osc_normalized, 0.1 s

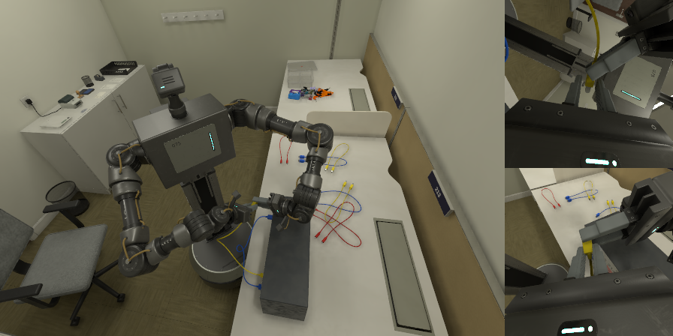R 390 105 312, -23 81 -54, 89 40 22, 15. L 382 132 314, -82 -52 -23, -11 -25 96, 26. Base. Camera 924 -139 1127, -63 31 -71, 52 85 -9

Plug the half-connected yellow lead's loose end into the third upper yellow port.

[0.000, 0.000, 0.000, 0.000, 0.000, 0.000, 1.00, 0.066, 0.036, 0.019, 0.000, 0.000, 0.000, 0.53, 0.000, 0.000, 0.000]
